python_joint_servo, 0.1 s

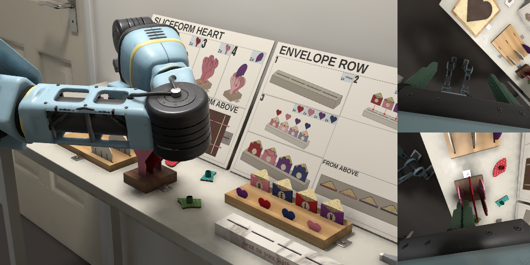R joints -6 88 53 132 98 -102 -20, 346 -413 911, 0 -1 -100, 87 -49 0, 2. L joints 157 15 -85 87 -56 104 -102, 431 25 1129, 0 0 -100, 0 -100 0, 110. Torso joints 323. Base. Camera -748 -886 1400, 88 28 -38, 30 -95 -1
right.servo_j([-0.112, 1.536, 0.927, 2.295, 1.709, -1.780, -0.342])
right.gripper.move(0.002)
left.servo_j([2.748, 0.258, -1.482, 1.521, -0.979, 1.816, -1.776])
left.gripper.move(0.110)
torso.move(0.323)
base.move(0.000, 0.000, 0.000)

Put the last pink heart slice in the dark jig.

right.servo_j([-0.122, 1.528, 0.912, 2.301, 1.688, -1.763, -0.344])
right.gripper.move(0.000)
